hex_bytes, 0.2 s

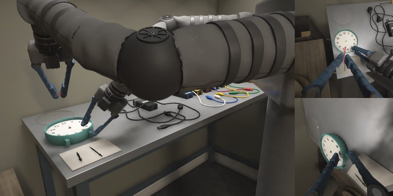R -211 315 708, -60 77 20, 73 64 -24, 36. L -267 163 623, -16 89 42, 94 0 35, 5. Camera 361, -1 29 96, 100 4 0

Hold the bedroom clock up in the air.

7FE845847800800800B5F800800800800800800FFE
